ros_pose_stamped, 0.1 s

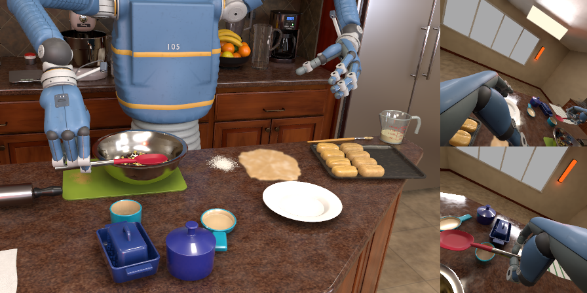R 915 -418 1074, 1 12 -99, 100 -7 0, 0, tips 30 55 175, 34 90 178, 11 70 104, -18 57 128. L 697 374 1242, 15 -86 -49, -99 -14 -4, 154, tips 26 17 196, 37 -167 198, 7 -168 200, -22 -169 194. Camera 2063 -459 1643, -86 31 -40, 31 95 6
right_pose: {position: {x: 0.9154, y: -0.4176, z: 1.0741}, orientation: {x: -0.729, y: -0.682, z: -0.044, w: 0.041}}
right_gripper: {position: 0.0000}
right_thumb: {thumb_x: 0.0296, thumb_y: 0.0552, thumb_z: 0.1755}
right_index: {index_x: 0.0341, index_y: 0.0902, index_z: 0.1785}
right_middle: {middle_x: 0.0108, middle_y: 0.0696, middle_z: 0.1042}
right_ring: {ring_x: -0.0178, ring_y: 0.0568, ring_z: 0.1277}
left_pose: {position: {x: 0.6969, y: 0.3739, z: 1.2423}, orientation: {x: 0.645, y: -0.573, z: 0.394, w: 0.316}}
left_gripper: {position: 0.1536}
left_thumb: {thumb_x: 0.0265, thumb_y: 0.0173, thumb_z: 0.1964}
left_index: {index_x: 0.0371, index_y: -0.1671, index_z: 0.1985}
left_middle: {middle_x: 0.0070, middle_y: -0.1677, middle_z: 0.1996}
left_ring: {ring_x: -0.0221, ring_y: -0.1686, ring_z: 0.1937}

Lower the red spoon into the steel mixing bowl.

right_pose: {position: {x: 0.8916, y: -0.4218, z: 1.0879}, orientation: {x: -0.737, y: -0.675, z: -0.020, w: 0.018}}
right_thumb: {thumb_x: 0.0318, thumb_y: 0.0699, thumb_z: 0.1695}
right_index: {index_x: 0.0361, index_y: 0.0758, index_z: 0.1712}
right_middle: {middle_x: 0.0108, middle_y: 0.0696, middle_z: 0.1040}
right_ring: {ring_x: -0.0178, ring_y: 0.0567, ring_z: 0.1277}
left_pose: {position: {x: 0.6970, y: 0.3738, z: 1.2422}, orientation: {x: 0.645, y: -0.573, z: 0.394, w: 0.315}}
left_thumb: {thumb_x: 0.0264, thumb_y: 0.0173, thumb_z: 0.1964}
